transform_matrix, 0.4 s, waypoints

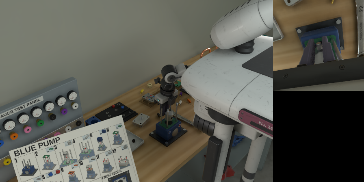R 545 -77 938, 12 0 -99, 1 -100 0, 16. Base. Camera -176 713 1751, 64 -55 -54, -67 -74 -3
matrix: 0.992 0.010 0.125 0.545 0.010 -1.000 -0.001 -0.077 0.125 0.002 -0.992 0.938; gripper: 0.016
base: 0.000 0.000 0.000

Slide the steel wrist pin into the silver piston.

matrix: 0.999 0.010 0.044 0.550 0.010 -1.000 -0.002 -0.077 0.044 0.002 -0.999 0.938
